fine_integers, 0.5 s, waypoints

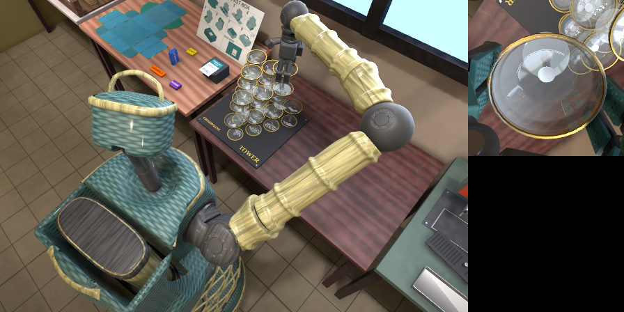R 706 -48 458, -1 1 -100, 96 28 -1, 90. Base. Camera -116 -419 1279, 42 33 -85, 57 -82 -3
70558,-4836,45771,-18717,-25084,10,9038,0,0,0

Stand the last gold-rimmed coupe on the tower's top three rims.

77648,9308,50183,-18821,-25002,-8,8072,5,1,2
